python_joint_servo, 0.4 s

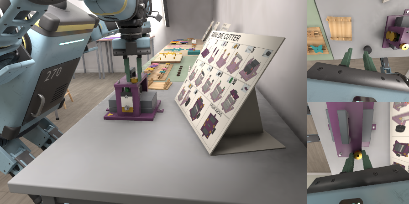R joints 150 28 -106 117 112 -78 161, 413 -84 142, 0 0 -100, 98 22 0, 24. L joints 136 56 -78 131 111 -102 -119, 371 227 187, 0 1 -100, -28 -96 -1, 34. Torso joints 333. Base. Camera 607 -793 311, -18 93 -33, 98 17 -4
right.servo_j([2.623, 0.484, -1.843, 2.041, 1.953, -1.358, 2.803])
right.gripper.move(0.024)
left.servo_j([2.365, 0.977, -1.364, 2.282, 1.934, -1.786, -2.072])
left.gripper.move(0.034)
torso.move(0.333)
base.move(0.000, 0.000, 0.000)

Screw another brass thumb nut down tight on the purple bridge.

right.servo_j([2.601, 0.489, -1.817, 2.036, 1.941, -1.382, 2.632])
right.gripper.move(0.039)
